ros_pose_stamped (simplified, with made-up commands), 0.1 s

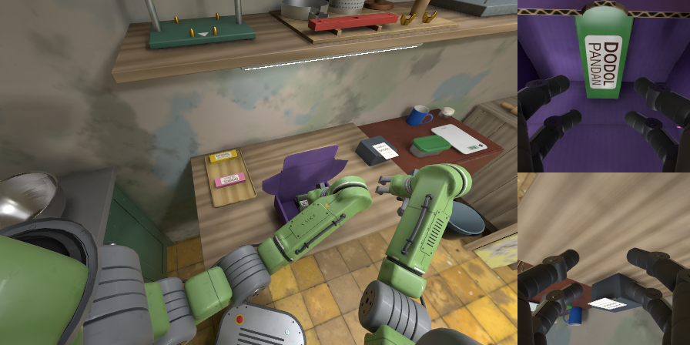R 581 -364 126, 52 -11 -85, 22 98 0, 43, tips 18 -30 147, 18 29 147, -18 29 147, -18 -30 147. L 510 -89 79, 43 24 -87, -48 88 0, 59, tips 18 35 146, 18 -40 147, -18 -30 146, -18 30 146. Base. Camera 109 14 690, 63 13 -77, 20 -98 0
right_pose: {position: {x: 0.5807, y: -0.3642, z: 0.1256}, orientation: {x: 0.104, y: 0.956, z: -0.029, w: 0.274}}
right_gripper: {position: 0.0433}
right_thumb: {thumb_x: 0.0184, thumb_y: -0.0299, thumb_z: 0.1466}
right_index: {index_x: 0.0184, index_y: 0.0294, index_z: 0.1466}
right_middle: {middle_x: -0.0184, middle_y: 0.0294, middle_z: 0.1466}
right_ring: {ring_x: -0.0184, ring_y: -0.0298, ring_z: 0.1467}
left_pose: {position: {x: 0.5095, y: -0.0890, z: 0.0791}, orientation: {x: -0.238, y: 0.938, z: 0.063, w: 0.245}}
left_gripper: {position: 0.0587}
left_thumb: {thumb_x: 0.0183, thumb_y: 0.0352, thumb_z: 0.1464}
left_index: {index_x: 0.0184, index_y: -0.0395, index_z: 0.1466}
left_middle: {middle_x: -0.0184, middle_y: -0.0300, middle_z: 0.1458}
left_ring: {ring_x: -0.0184, ring_y: 0.0299, ring_z: 0.1457}
base: {forward: 0.0000, left: 0.0000, turn_left: 0.000}

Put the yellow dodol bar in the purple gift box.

right_pose: {position: {x: 0.5806, y: -0.3644, z: 0.1255}, orientation: {x: 0.104, y: 0.956, z: -0.030, w: 0.274}}
right_gripper: {position: 0.0435}
right_thumb: {thumb_x: 0.0184, thumb_y: -0.0304, thumb_z: 0.1466}
right_index: {index_x: 0.0184, index_y: 0.0297, index_z: 0.1467}
right_middle: {middle_x: -0.0184, middle_y: 0.0297, middle_z: 0.1467}
right_ring: {ring_x: -0.0184, ring_y: -0.0293, ring_z: 0.1467}
left_pose: {position: {x: 0.4936, y: -0.0757, z: 0.1099}, orientation: {x: -0.217, y: 0.937, z: 0.061, w: 0.267}}
left_gripper: {position: 0.0551}
left_thumb: {thumb_x: 0.0183, thumb_y: 0.0360, thumb_z: 0.1469}
left_index: {index_x: 0.0184, index_y: -0.0355, index_z: 0.1467}
left_middle: {middle_x: -0.0184, middle_y: -0.0336, middle_z: 0.1461}
left_ring: {ring_x: -0.0184, ring_y: 0.0334, ring_z: 0.1460}
base: {forward: 0.0000, left: 0.0001, turn_left: 0.001}
